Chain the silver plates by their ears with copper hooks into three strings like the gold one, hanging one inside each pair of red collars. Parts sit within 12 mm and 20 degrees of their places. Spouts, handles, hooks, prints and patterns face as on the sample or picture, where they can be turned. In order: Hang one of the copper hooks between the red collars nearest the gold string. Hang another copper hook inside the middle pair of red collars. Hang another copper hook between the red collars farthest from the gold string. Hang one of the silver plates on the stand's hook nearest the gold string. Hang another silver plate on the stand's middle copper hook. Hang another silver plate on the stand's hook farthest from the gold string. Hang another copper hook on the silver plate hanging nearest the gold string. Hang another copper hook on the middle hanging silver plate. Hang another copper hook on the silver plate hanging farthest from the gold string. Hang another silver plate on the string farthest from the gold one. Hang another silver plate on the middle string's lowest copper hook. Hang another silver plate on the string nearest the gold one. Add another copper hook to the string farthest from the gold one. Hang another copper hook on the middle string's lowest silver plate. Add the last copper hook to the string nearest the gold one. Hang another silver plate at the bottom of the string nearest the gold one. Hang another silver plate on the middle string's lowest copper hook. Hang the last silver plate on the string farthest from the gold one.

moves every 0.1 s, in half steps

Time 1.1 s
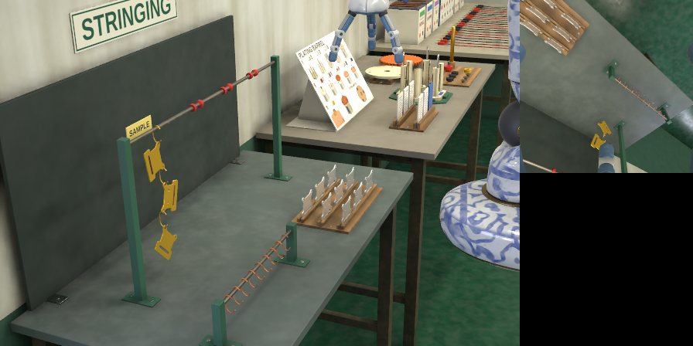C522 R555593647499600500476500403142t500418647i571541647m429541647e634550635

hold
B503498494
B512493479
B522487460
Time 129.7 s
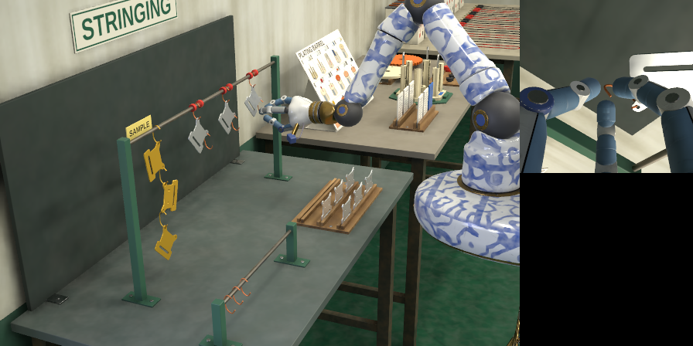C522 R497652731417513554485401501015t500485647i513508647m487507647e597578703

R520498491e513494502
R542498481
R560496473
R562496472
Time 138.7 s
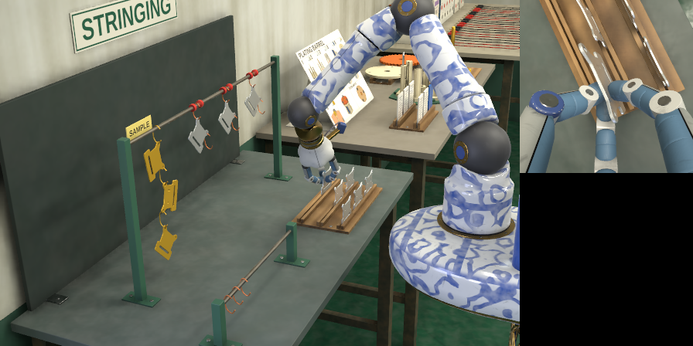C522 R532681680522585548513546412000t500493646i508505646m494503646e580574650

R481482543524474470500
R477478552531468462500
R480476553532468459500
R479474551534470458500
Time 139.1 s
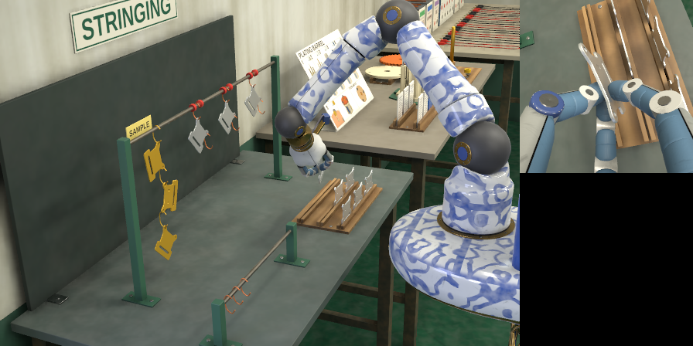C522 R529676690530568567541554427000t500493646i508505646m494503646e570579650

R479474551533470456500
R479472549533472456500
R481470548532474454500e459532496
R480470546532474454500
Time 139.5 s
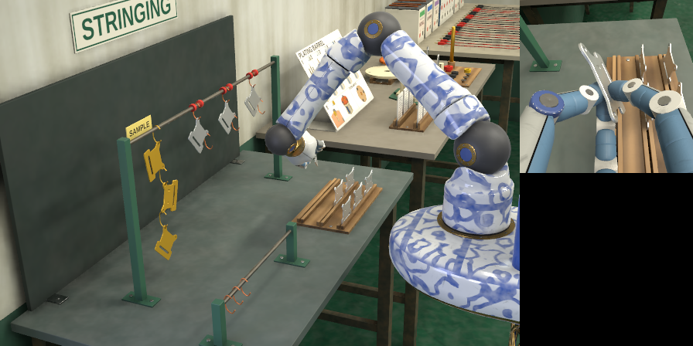C522 R525670701532541585570550449000t500493646i508505646m494503646e561585648

R481470548531474453500
R481468548531476453500
R483466547532478452500
R483464547531480450500
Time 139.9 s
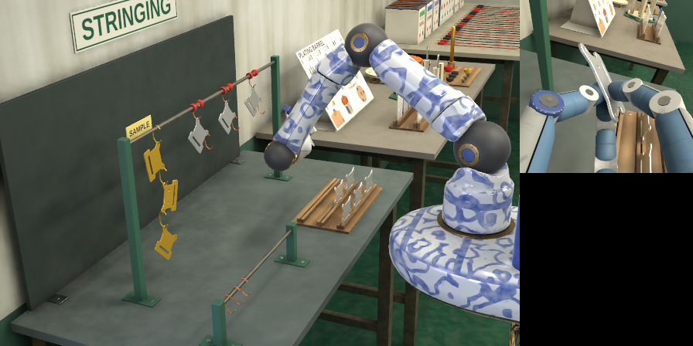C522 R521663711526512596591531471000t500493646i508505646m494503646e554590647

R483464547531482450500e478528498
R480466546529484454500e482528501
R478470547526486457500e483528503
R469480543517490470500e483528503
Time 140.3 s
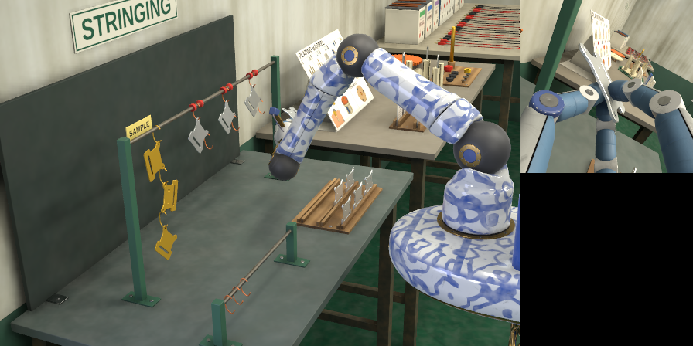C522 R517655720515485598599504485000t500493646i508505646m494503646e550596646

R461492536509496483500e484530504
R459502530503498494500
R464508522
R479506512
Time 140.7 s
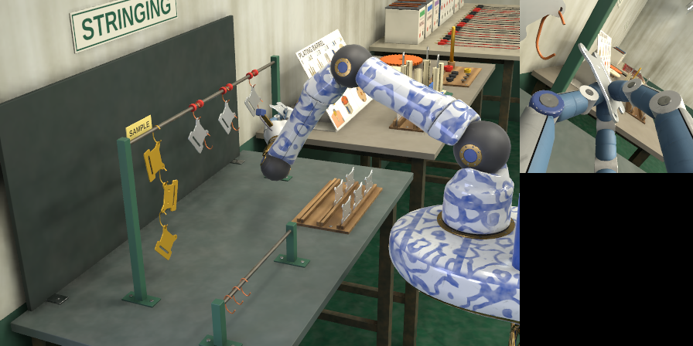C522 R509654727513480597599496486000t500493646i508505646m494503646e547602647

hold
hold
hold
R493506504
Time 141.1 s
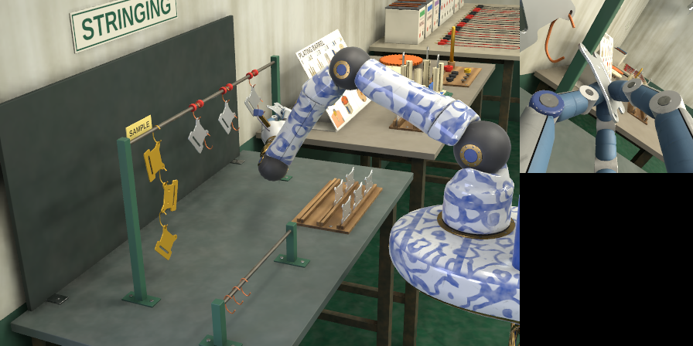C522 R508655727512480597599496487000t500493646i508505646m494503646e546603647

R489512509
R490514506i484490490
R495508503
R498504501
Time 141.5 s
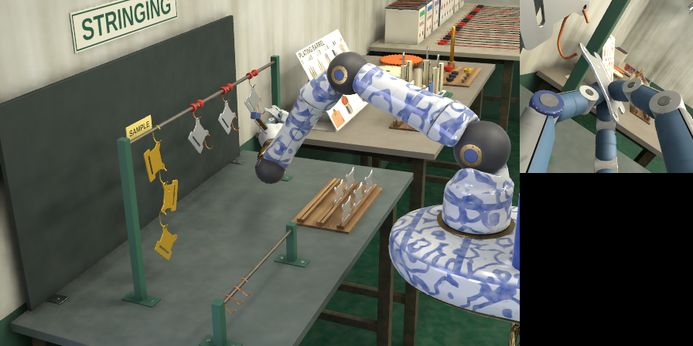C522 R506657728512480597599497487000t500493646i508505646m494503646e545606647

hold
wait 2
R500500500
R498502501
R498504501
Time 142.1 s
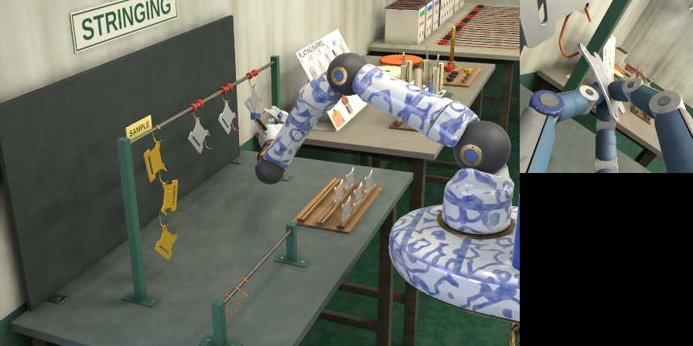C522 R506657729512480597599497487000t500493646i508505646m494503646e545606647

R498504501
R498504501
R497504502
R497504502
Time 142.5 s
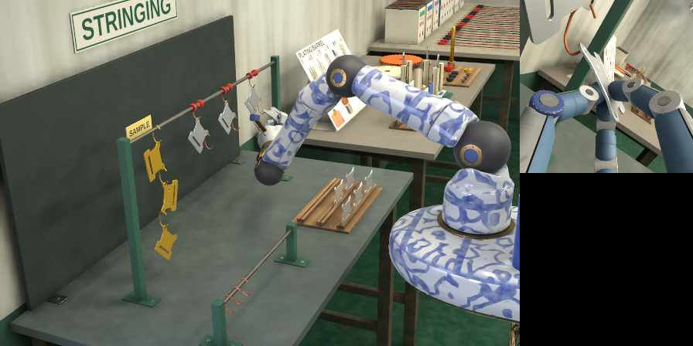C522 R505658729512480597599497487000t500493646i508505646m494503646e544607647

R497504502
hold
hold
hold
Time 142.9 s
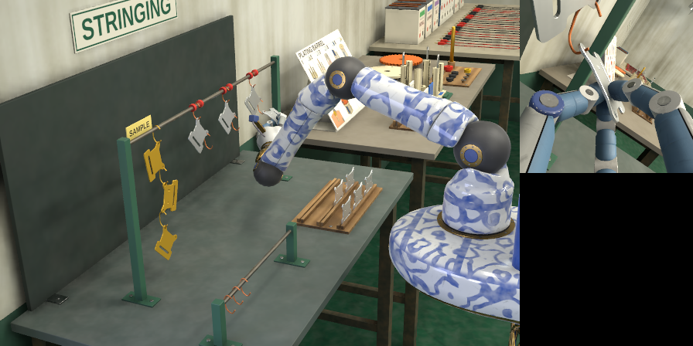C522 R505659729512480597599497487000t500493646i508505646m494503646e544608648

R492508498501500518500
R485516497499502535500
R477520497497502548500e494528506
R473520497497502552500e495532507
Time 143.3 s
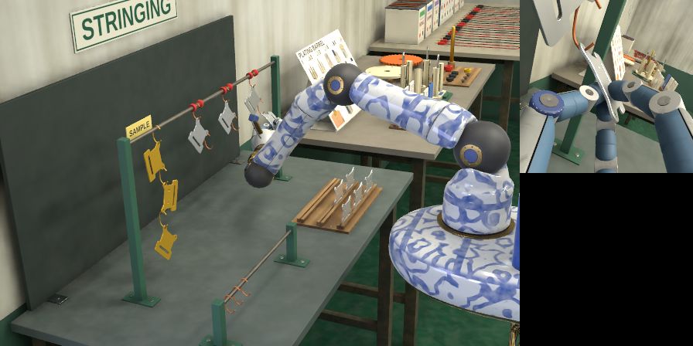C522 R502663729518485597597522486000t500493646i508505646m494503646e543612648

R469518494497504555500e493532504
R466518489497504555500e493528499
R467514487497502555500
R468510488497502555500
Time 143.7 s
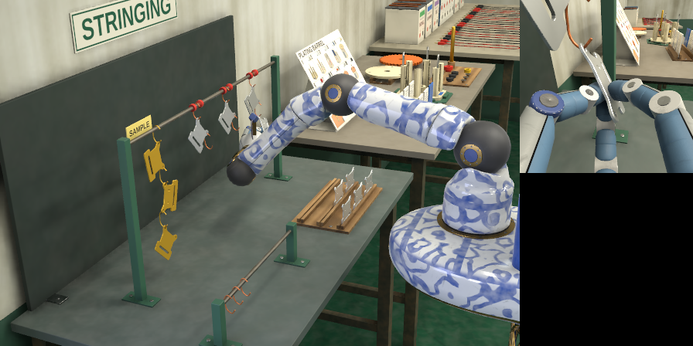C522 R495666727525496597580557482000t500493646i508505646m494503646e541618648

R471506489497502552500
R476504491498502545500t500509496i488492493m512494493
R487502494497500527500t500503499i496497498m504498498
R496500498499500510500t500499500i501500500m499500500
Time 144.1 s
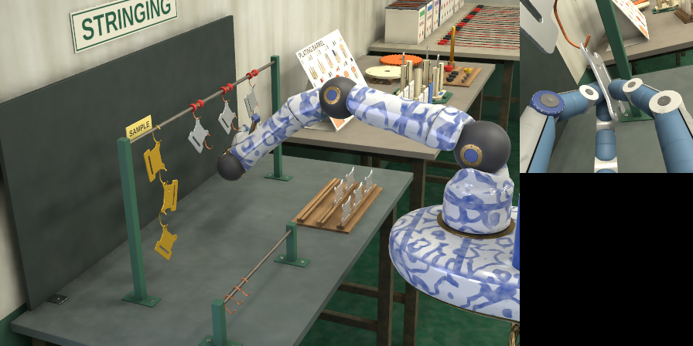C522 R491668725526504597562576480001t500492646i509506647m493503646e540620647

Ri501501500m499501500
Rt500498499i501501499m499501499
Rt500498499i501501499m498501499
Rt500494500i504502499m495503500
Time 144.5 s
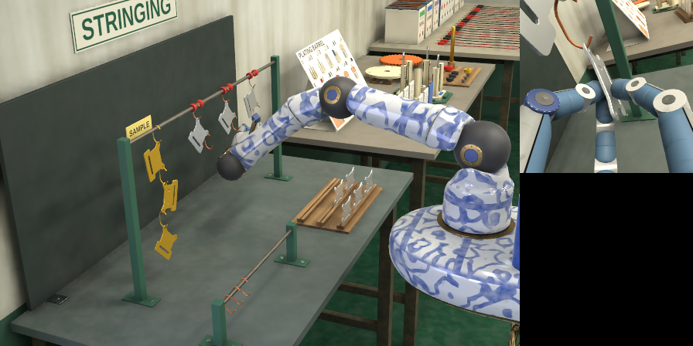C522 R491667725526504597562576480006t500490645i511507646m491504645e540619647

Rt500494501i505502500m493505501
Rt500495501
Rt500497501i502500501
Rt500498500m499501500
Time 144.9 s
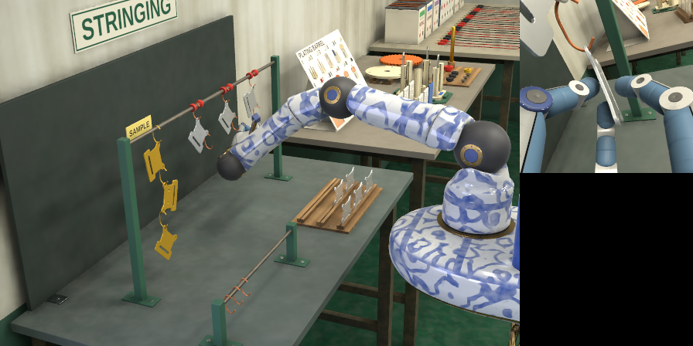C522 R491667725526504597562576480018t500484647i515509647m485508646e540619647

hold
Ri499500500
hold
hold
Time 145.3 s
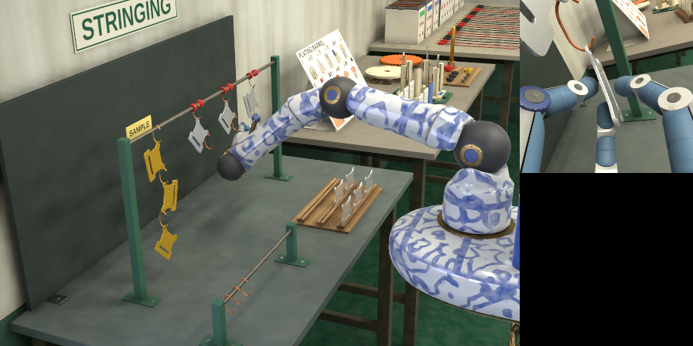C522 R491667725526504597562576480018t500483646i515509647m485508646e540619647

hold
R498500497
R494506481
R490512462
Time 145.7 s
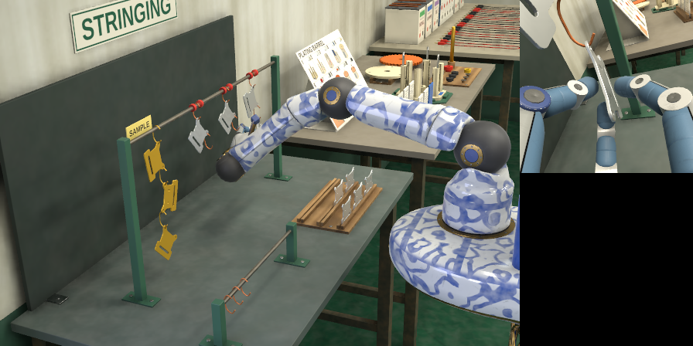C522 R491668723526504597562576480018t500483646i515509647m485508646e540620647

R495510447e494496490
R511502446
R534496451492500502500
R557492458485500506500t500498500i501501499m499501500
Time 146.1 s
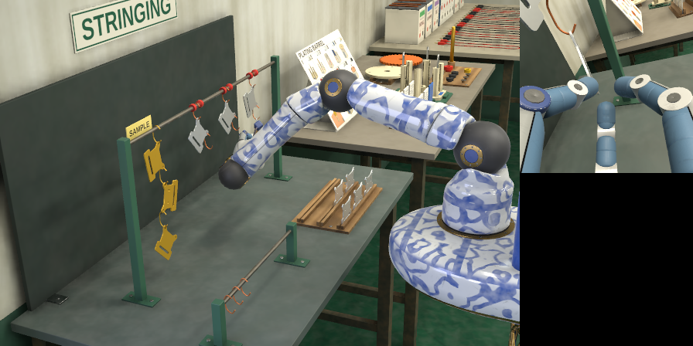C522 R494669712525507597562576478018t500483646i515509647m485508646e540615645

R579496473472500511500e560410533
R591504485460502514500t500499500e582406543
R595510492453504518500i501500500e596410544
R596516491450506521500e602418538
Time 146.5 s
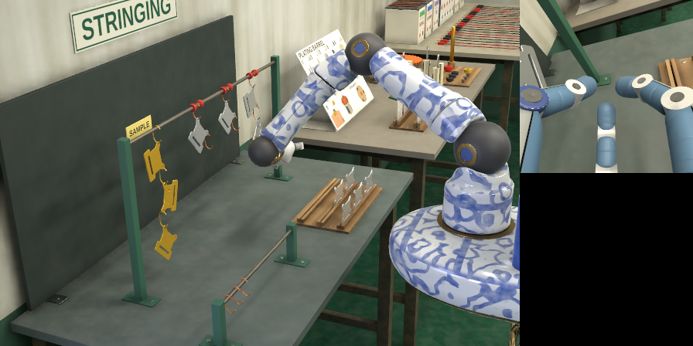C522 R512671708522536591554573458020t500482646i515509646m484509646e555596653

R595522490449512524500e604430533
R594526488449516524500e603442527
R588532485450522526500e599456524
R585536484452526525500e595468522
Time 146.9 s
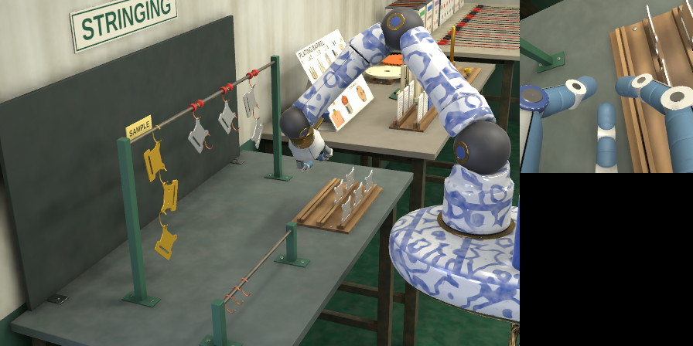C522 R530678705522567571535562430020t500482646i516509646m484509646e576584658

R578542483456528523500e584482522
R567546485461526520500e570496522
R544550489473520513500e542512525
R524552493485512506500e516524523
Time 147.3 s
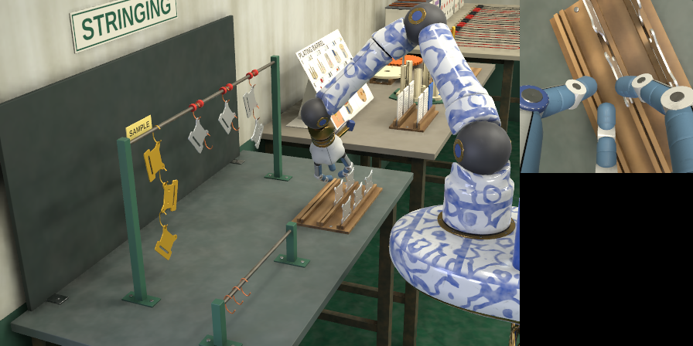C522 R542689702522584550516547413020t500482646i516509646m484509646e589583663

R510536497
R504514500497502502500
hold
R500498500500500500500
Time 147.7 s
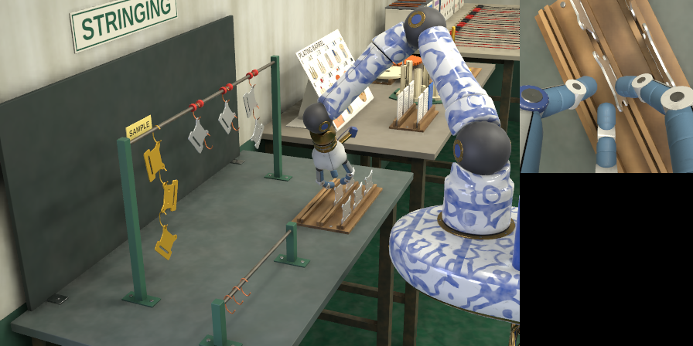C522 R543692701522585548514546412020t500482646i516509646m484509646e590585665

hold
R500502500
R501514502501500502500
R498528501501502502500
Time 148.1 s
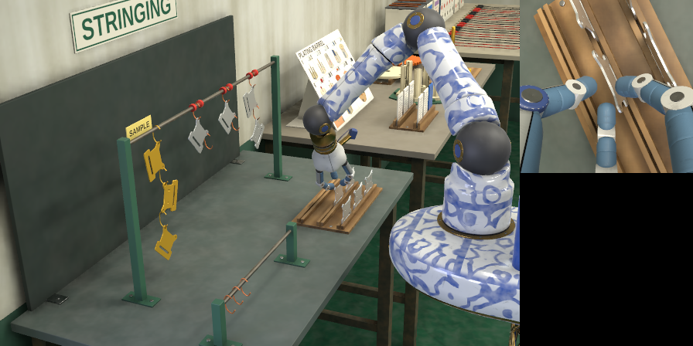C522 R543694702522585548514546412020t500482646i516509646m484509646e590586665

R498534501
R500534500t500502500i499499500m501499500
R500526500t500503499i497498499m504498499
R501518497t500501500i499500500m501499500
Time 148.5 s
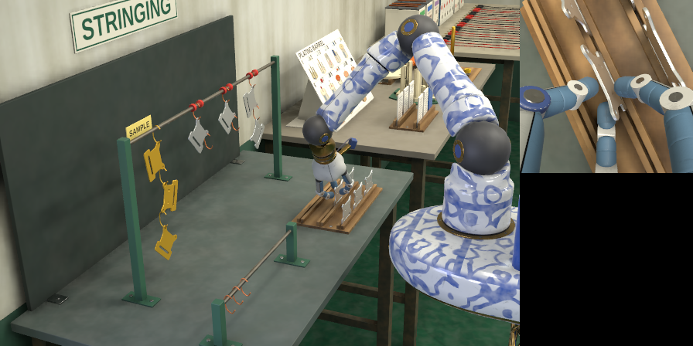C522 R542700702522585548513546412016t500484646i514508646m486508646e587590667

R500510500t500503499i496498498m504498498
Rt500507497i491495495m508495495
R500500500t500501500i499499500m501499500
Rt500502499i497498499m504498499
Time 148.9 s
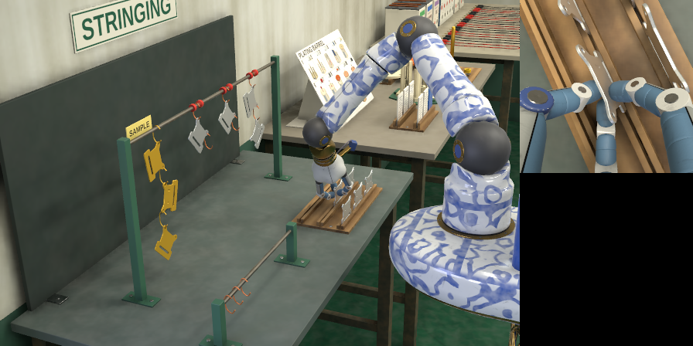C522 R542701702522585548513546412008t500487645i510506644m490505644e587591668

Rt500504498i493496497m507496497
R500498500t500510496i488493493m513493493
R500488500t500508496
R500474500t500507497i489494494e510486494
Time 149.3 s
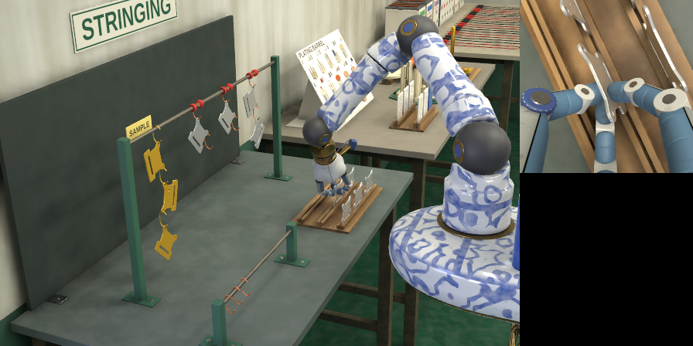C522 R542699702522585548513546412001t500491643i509505644m494502642e587590667

R500454500e516474488
R500438500e520464482
R500422500t500507497m510496495e523452471
R503418501i488493493e525452467
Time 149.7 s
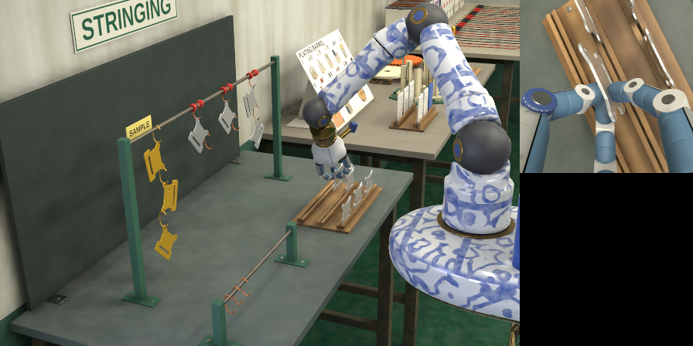C522 R542686701522585548513546412001t500491644i508505644m494502643e591583663

R501444502
R501476502t500507496
Rt500508496
Rm511495493
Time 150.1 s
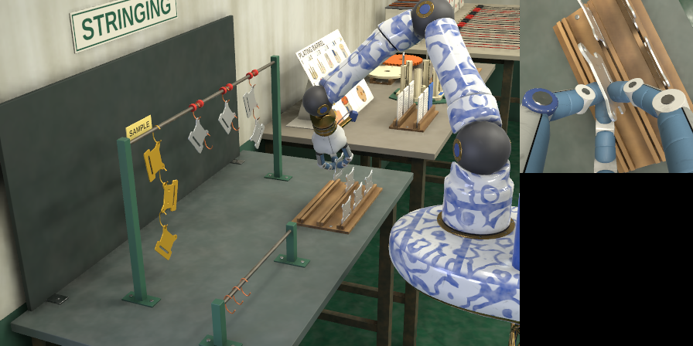C522 R543681702522585548513546412000t500491644i508505644m494502643e593579660

R496500498503500498500
R472502488517494486500
R449502479530488472500
R434500473537484463500i487492492
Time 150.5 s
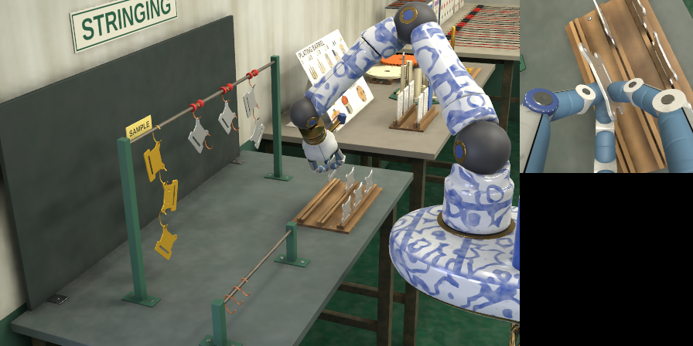C522 R536681699530574560524555420000t500492644i508505644m494502643e583581659

R434496473537482460500
R436490477534480458500e391556474
R435488479533478456500
R438484484532474454500
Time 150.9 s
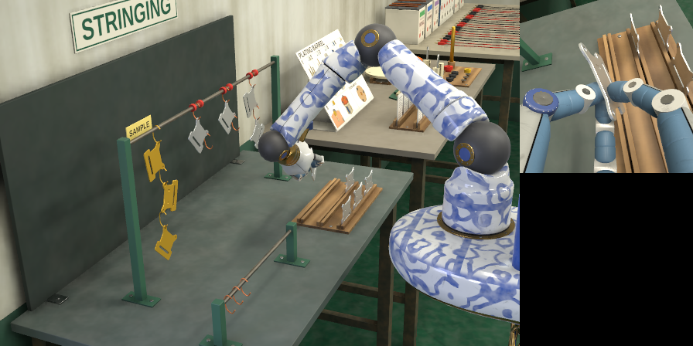C522 R523678695538547580552560440000t500491644i508505644m494502643e561592654

R441478485529472454500
R445474485527474450500
R449470487525474451500e435524438
R452464488525474451500e441510425
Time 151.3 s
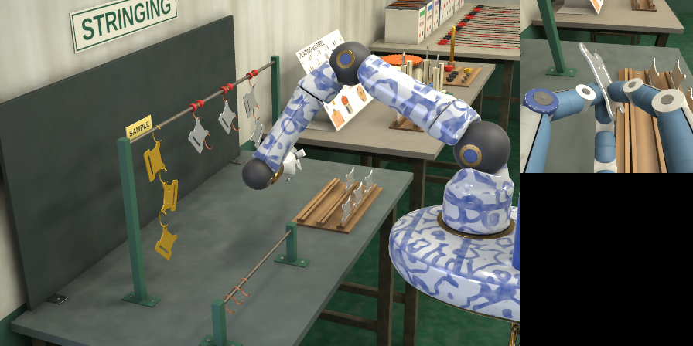C522 R512672693533518593581545462000t500491644i508505644m494502643e546599644

R456458488524474449500e451502422
R463452487525476447500e460500426
R467446487525480447500e470492427
R471442485524484449500e478492441
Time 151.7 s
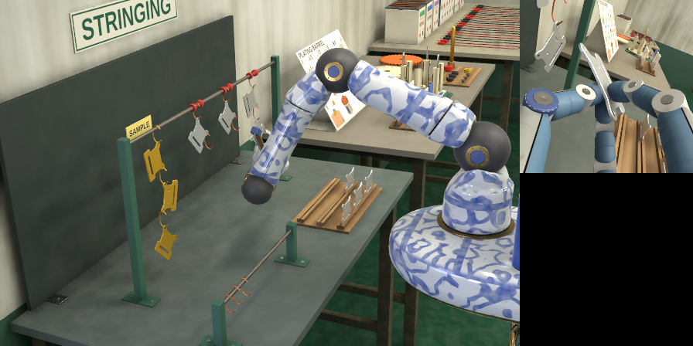C522 R503661690520491598597516482000t500491644i508505644m494502643e537599628

R472446488520488454500e486492451
R467464503513492467500e485502462
R461482516508496482500e485516478
R459498521
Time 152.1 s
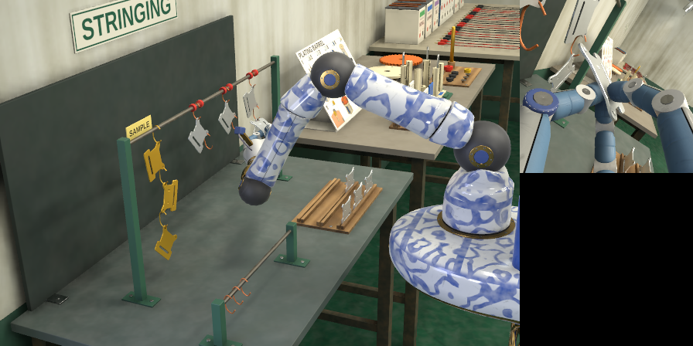C522 R496654691512480597599497487000t500491644i508505644m494502643e534599620

R465506520
R479506512
hold
hold
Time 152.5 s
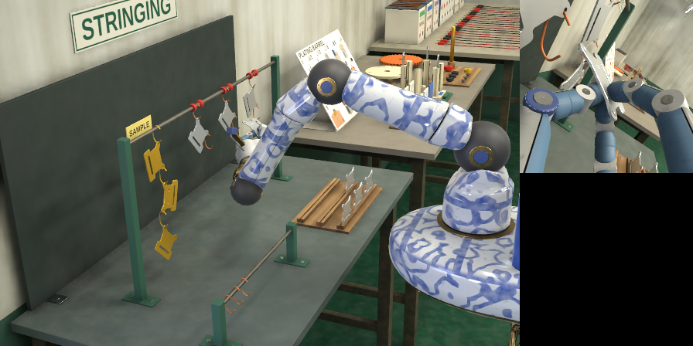C522 R492655693512480597599497487000t500491644i508505644m494502643e533603621

hold
R489506501
R481512504502500499500
R482514505
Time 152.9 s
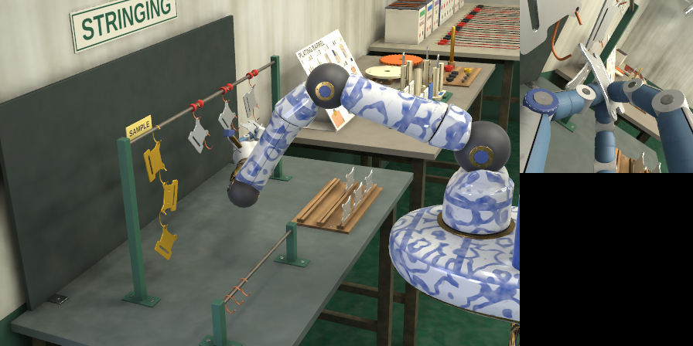C522 R490656693512479597599497487000t500491644i508505644m494502643e532605621

R492508502
R498502501
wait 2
R500500500
Rt500507497m512496493
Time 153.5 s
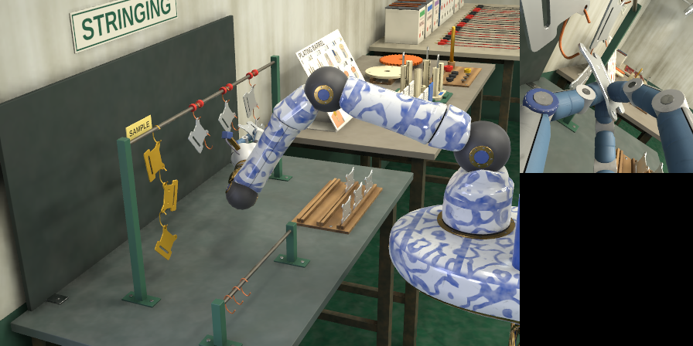C522 R489657694512479597599497487000t500491644i508505644m494502643e531607621

R500502500
R498502501
R497504502
R497504502
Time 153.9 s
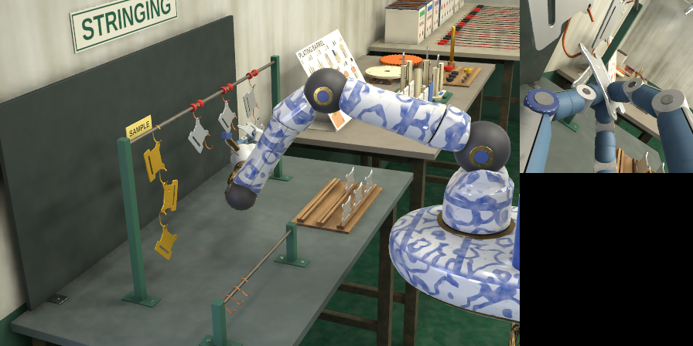C522 R488658694512479597599497487000t500491645i508505644m494502643e531608621

R498504501
R498504501
R498504501
R497504502
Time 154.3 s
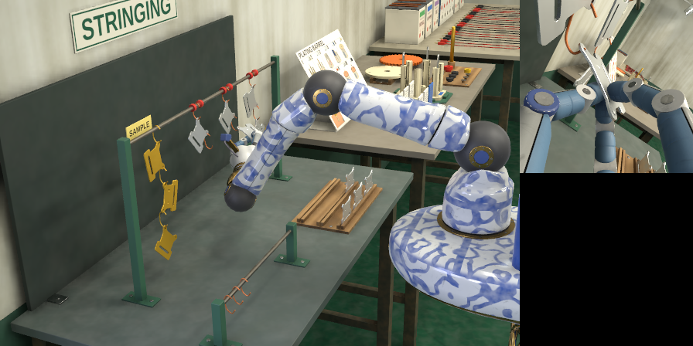C522 R488659694512479597599497487000t500491645i508505644m494502643e530609621

R498502501
hold
hold
hold
R494506501499500514500
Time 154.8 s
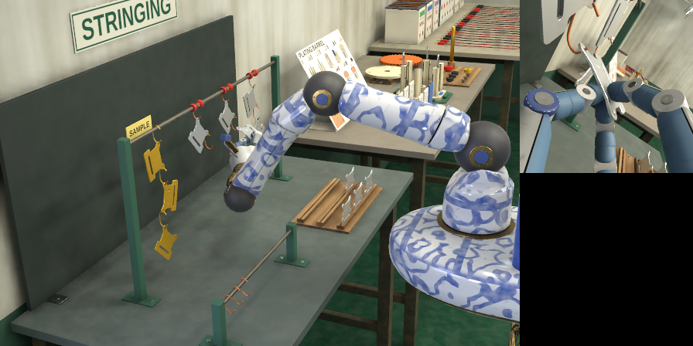C522 R488659694512479597599497487000t500491645i508505644m494502643e530609621

R487514501496500530500
R478518498497502539500
R476518495497502543500
R472518491498500545500
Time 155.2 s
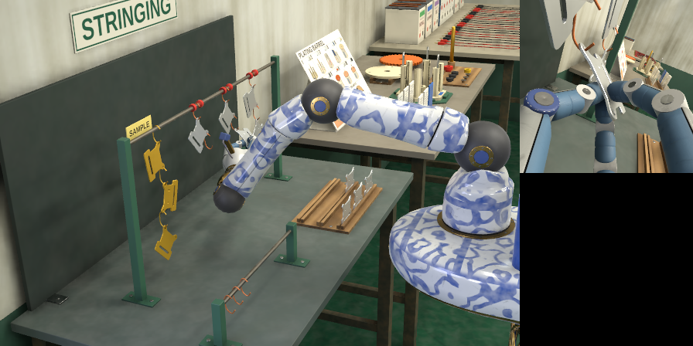C522 R484663694518485597597521486000t500491645i508505644m494502643e529614621

R471518489496500546500e493530504
R469516486496500546500e495528503
R472510486496502546500
R477508488497500543500
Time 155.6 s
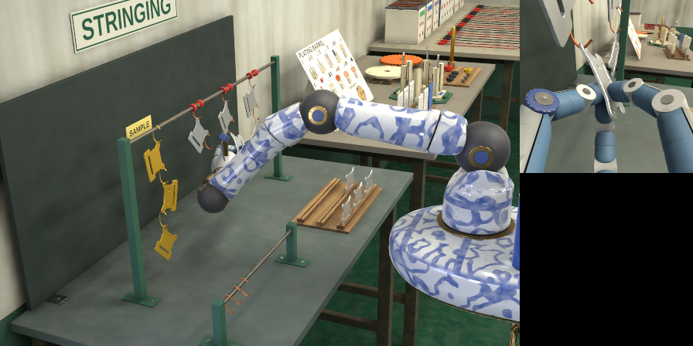C522 R478666691522494597584551484000t500491645i508505644m494502643e528620621

R482504489498500538500t500506497i490494494m509497495
R490502494498500522500t500502499i496498498m503499498
R496502498499500507500t500499500i501500500m499500500
Ri501500500m499501500
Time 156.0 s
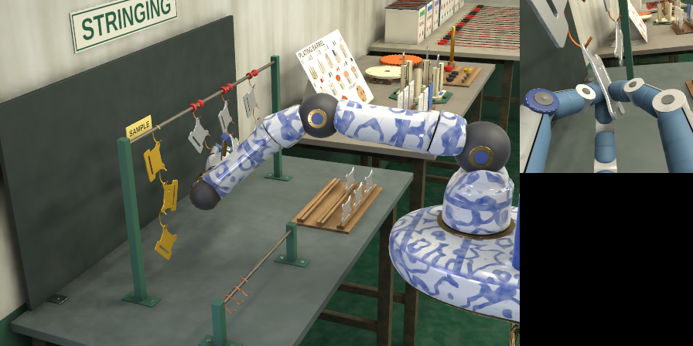C522 R476667690523499597574565483002t500491645i509505645m493502643e527621621

R500500500t500498500i501501500m499501500
R500498500500500500500t500498500i502501500m498501500
Rt500498500i502501499m498501500
Rm498502500
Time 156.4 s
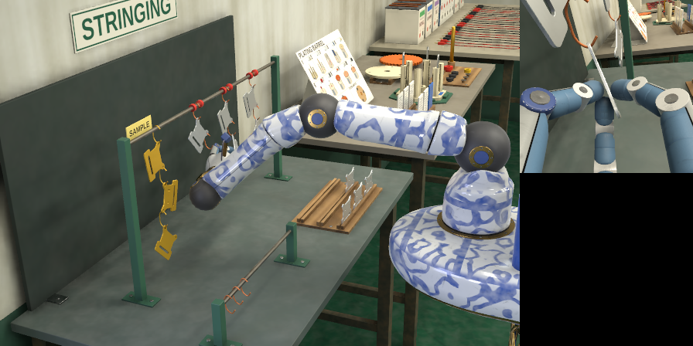C522 R476667690523499597574565483007t500488645i511507645m491503644e527621621

Rm499501500
hold
Ri500499500
hold
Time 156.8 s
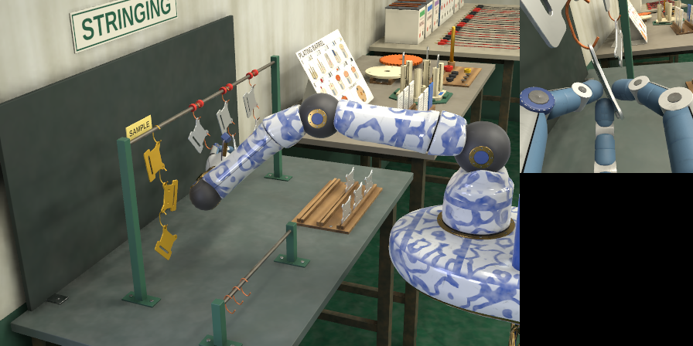C522 R476667690523499597574565483009t500488645i512507644m490504643e527621621

hold
hold
hold
R498506480
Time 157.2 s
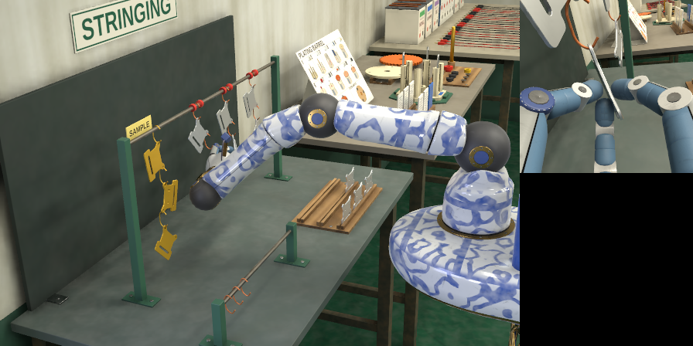C522 R476667690523499597574565483008t500488645i512507644m490504643e527621621

R496512461
R501512449
R513506449
R531496453498502501500
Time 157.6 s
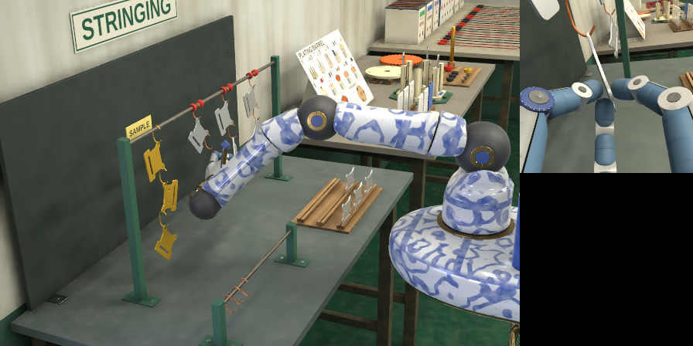C522 R476669681523499597574565483008t500488645i512506644m490504643e526620616

R549490465495504503500t500496501i502501501m497503501e514444504
R566494495487506510500t500495501i503502501m496504502e525430527
R577502523478510515500t500495501i503502501m495504502
R584510547473514518500t500497501i502502501m496503502
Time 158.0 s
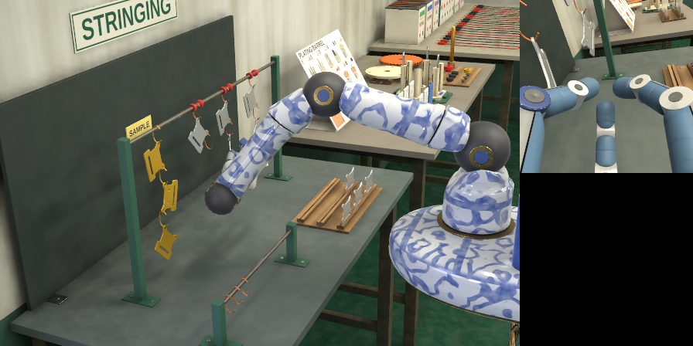C522 R489669678526508596570568476016t500483646i514508645m487507645e531607620

R586516559469514518500
R588518565464514518500i501501501
R588516562464514518500e568434567
R587516561464514518500e574440566
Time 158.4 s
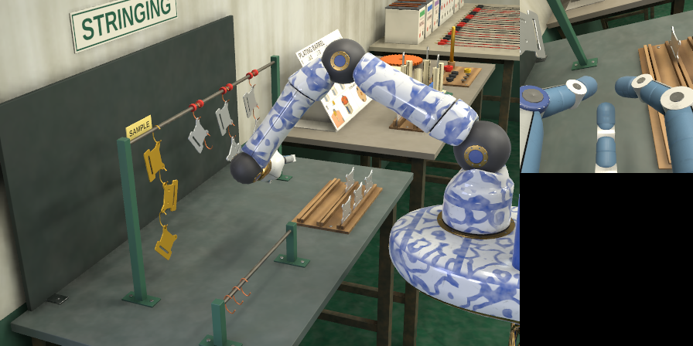C522 R506673691531533589558568455020t500482647i515509646m484508646e542593633

R587516563464514518500
R587516563464514518500
R587518561467512519500
R587518561468514521500
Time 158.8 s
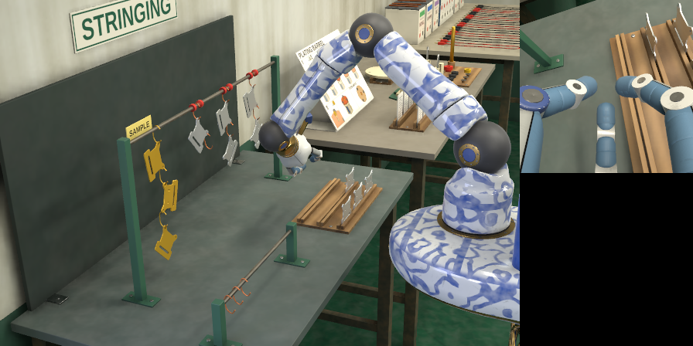C522 R524678703532557575544561434020t500482647i516509646m484509646e559582644

R588518562471514521500
R588518562472516523500e586476543
R586520562473516525500
R578524557475516525500
